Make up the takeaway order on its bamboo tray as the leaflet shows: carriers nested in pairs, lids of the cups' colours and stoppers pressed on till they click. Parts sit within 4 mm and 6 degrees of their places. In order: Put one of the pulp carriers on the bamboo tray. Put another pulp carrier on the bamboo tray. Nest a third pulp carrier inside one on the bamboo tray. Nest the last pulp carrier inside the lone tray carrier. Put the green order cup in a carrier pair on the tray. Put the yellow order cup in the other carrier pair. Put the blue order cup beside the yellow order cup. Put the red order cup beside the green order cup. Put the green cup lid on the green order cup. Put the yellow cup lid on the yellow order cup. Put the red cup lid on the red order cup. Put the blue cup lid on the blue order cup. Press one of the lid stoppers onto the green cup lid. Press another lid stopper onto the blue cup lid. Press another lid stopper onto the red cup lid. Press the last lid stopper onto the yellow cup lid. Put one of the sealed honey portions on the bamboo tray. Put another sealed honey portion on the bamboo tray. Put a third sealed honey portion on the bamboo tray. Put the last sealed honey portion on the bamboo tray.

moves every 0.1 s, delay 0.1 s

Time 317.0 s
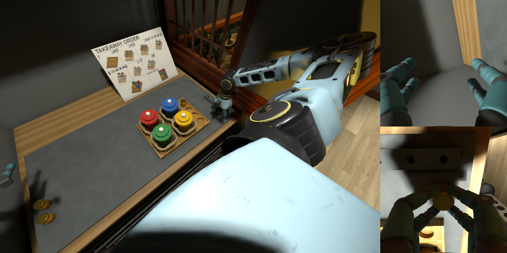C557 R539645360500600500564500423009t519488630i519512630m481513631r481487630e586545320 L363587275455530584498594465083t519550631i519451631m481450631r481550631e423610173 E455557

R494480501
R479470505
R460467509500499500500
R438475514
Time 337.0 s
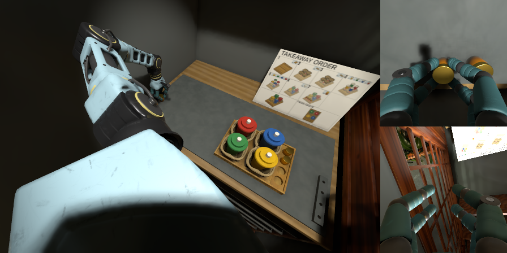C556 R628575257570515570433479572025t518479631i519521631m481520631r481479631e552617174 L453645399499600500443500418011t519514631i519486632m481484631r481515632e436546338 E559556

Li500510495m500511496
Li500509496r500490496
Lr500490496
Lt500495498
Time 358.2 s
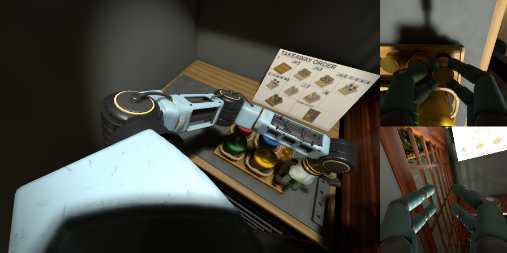C556 R628575257570515570433479572025t518479631i519521631m481520631r481479631e551617174 L591638278499600500445500416010t518513631i519487631m481486631r481512631e524579315 E559556

L499519500i501509496m501506498r501490496
L499514500i501509497m501506498r501490496
L499509500i501509497m501506498r501490496
Li501509497m501506498r501490496
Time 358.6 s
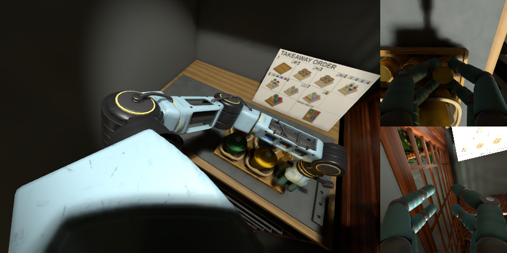C556 R628575257570515570433479572025t518479631i519521631m481520631r481479631e551617174 L591643278499600500445500416010t518513631i519487631m481486631r481512631e523581313 E559556

Lt500498499i501504498m501503499r501495498
Lt500501500i500500499m500501500r500501500
Lt500502500i500498500m500498500r500502500
Lt500505500i500496500m500496500r500504500
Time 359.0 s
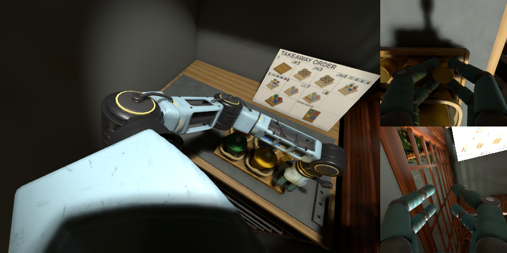C556 R628575257570515570433479572025t518479631i519521631m481520631r481479631e551617174 L591644278500600500445500416012t518514631i519486631m481485631r481514631e524581313 E559556

Lt500507500i500493500m500493500r500507500
Lt500507500i500493500m500492500r500508499
Lt500503500m500497500
Li500498500r500502500
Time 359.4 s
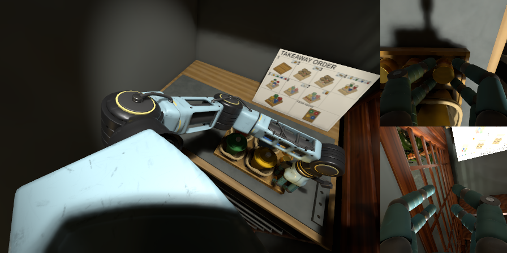C556 R628575257570515570433479572025t518479631i519521631m481520631r481479631e551617174 L591644278500600500445500416025t518521631i519480631m481479631r481520631e523581313 E559556

hold
Li500501500
hold
hold
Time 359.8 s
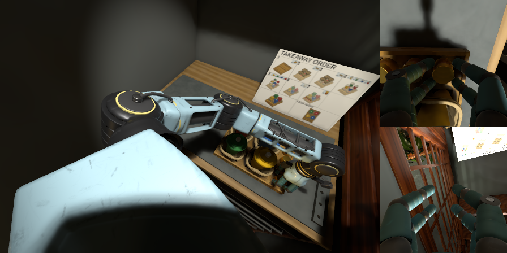C556 R628575257570515570433479572025t518479631i519521631m481520631r481479631e551617174 L591644278500600500445500416025t518521631i519479631m481479631r481521631e523581313 E559556

L498490500
L498478500
L496457500
L492439499t500507500i500493500m500493500r500506500e502477514
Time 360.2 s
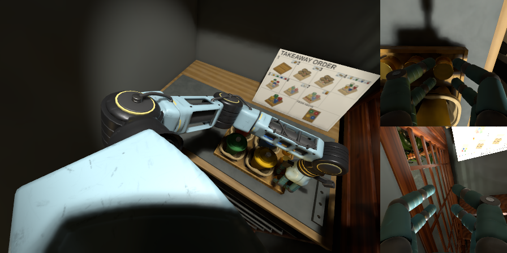C556 R628575257570515570433479572025t518479631i519521631m481520631r481479631e551617174 L591640278500600500445500416025t518521631i519480631m481479631r481521631e523580314 E559556

L483426498t500517500i500482500m500483500r500517500e500472519
L471423497i500483500
L454438496t500511500m500488500e486480528
L438456495e478482533
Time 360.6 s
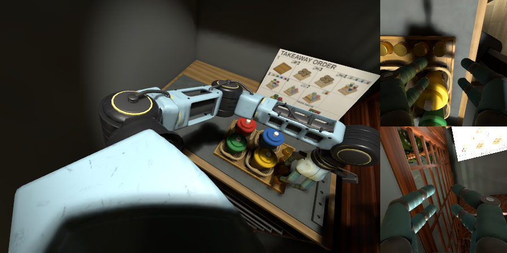C556 R628575257570515570433479572025t518479631i519521631m481520631r481479631e551617174 L583616277501600500445500416056t518537631i519464631m481464631r481536631e522571322 E559556

L426472494e472479537
L421482493e470483534
L431488494
L448492495
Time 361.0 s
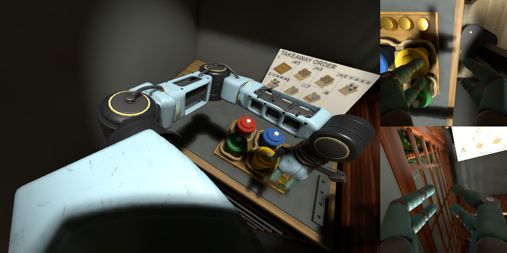C556 R628574257570515570433479572025t518479631i519521631m481520631r481479631e552617174 L561608275502600500445501416060t518538631i519462631m481462631r481538631e513566333 E559556

L469496497500500502500
L484498498
hold
hold
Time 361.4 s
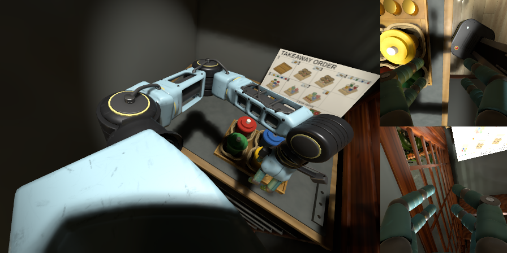C556 R628574257570515570433479572025t518479631i519521631m481520631r481479631e552617174 L554607274501600500445501416060t518538631i519462631m481462631r481538631e510566335 E559556

hold
hold
L495498504
L491496511e488491510
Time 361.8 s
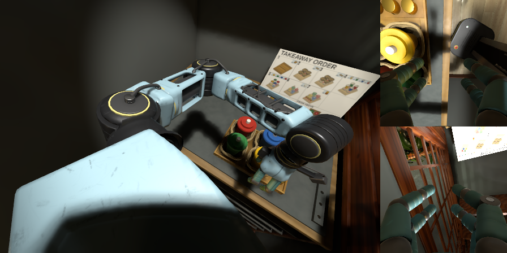C556 R628574257570515570433479572025t518479631i519521631m481520631r481479631e552617174 L553607274500600500445500416060t518538631i519462631m481462631r481538631e510566335 E559556

L482492524e474482520
L473488536e460481525
L465484547e444482529
L460482553
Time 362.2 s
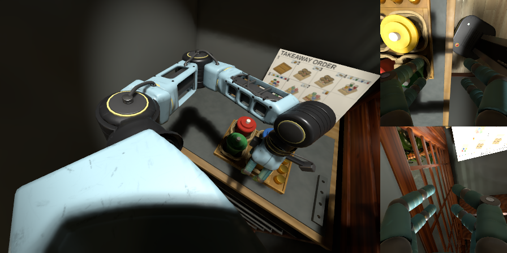C556 R628575257570515570433479572025t518479631i519521631m481520631r481479631e551617174 L546604284501600500445500416060t518538631i519462631m481462631r481538631e498561342 E559556

L459482554
L462483550
L470486539
L478490528
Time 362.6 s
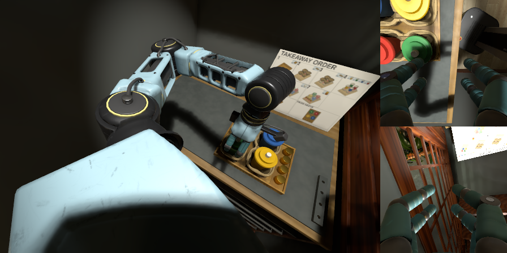C556 R628575257570515570433479572025t518479631i519521631m481520631r481479631e552617174 L535599300501600499445500416060t518538631i519462631m481462631r481538631e477557348 E559556

L487494516
hold
hold
hold
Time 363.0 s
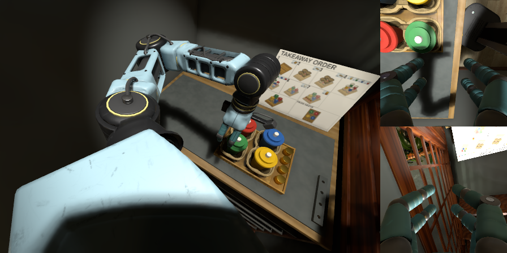C556 R628575257570515570433479572025t518479631i519521631m481520631r481479631e552617174 L532597304500600500445500416060t518538631i519462631m481462631r481538631e471556348 E559556

hold
hold
hold
hold
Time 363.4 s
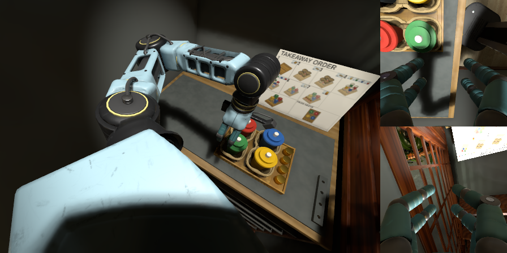C556 R628575257570515570433479572025t518479631i519521631m481520631r481479631e552617174 L532597304500600500445500416060t518538631i519462631m481462631r481538631e471556348 E559556

L500500498
hold
hold
hold
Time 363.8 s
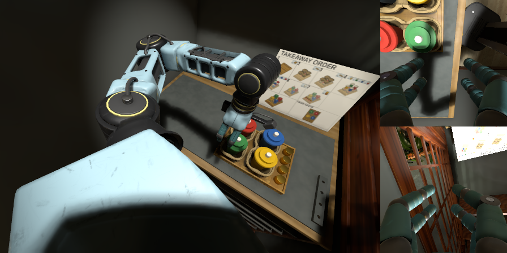C556 R628575257570515570433479572025t518479631i519521631m481520631r481479631e552617174 L532597304500600500445500416060t518538631i519462631m481462631r481538631e471556348 E559556

hold
hold
hold
hold
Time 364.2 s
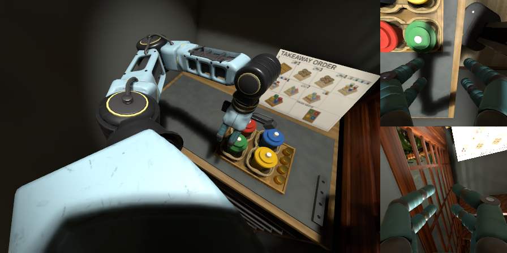C556 R628575257570515570433479572025t518479631i519521631m481520631r481479631e552617174 L532597304500600500445500416060t518538631i519462631m481462631r481538631e471556348 E559556

hold
hold
hold
hold
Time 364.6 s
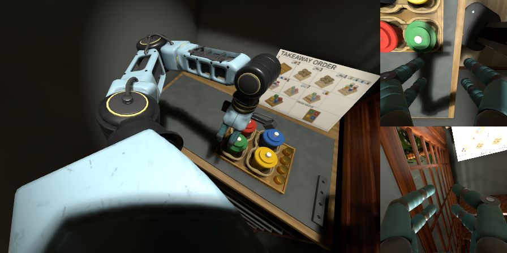C556 R628575257570515570433479572025t518479631i519521631m481520631r481479631e552617174 L532597304500600500445500416060t518538631i519462631m481462631r481538631e471556348 E559556

hold
hold
hold
hold
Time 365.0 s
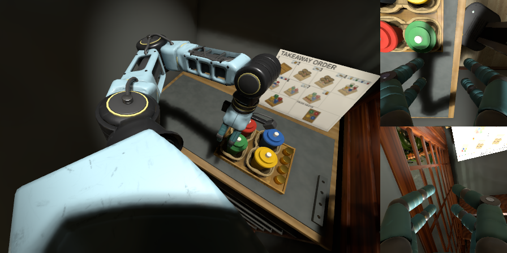C556 R628575257570515570433479572025t518479631i519521631m481520631r481479631e552617174 L532597304500600500445500416060t518538631i519462631m481462631r481538631e471556348 E559556

done
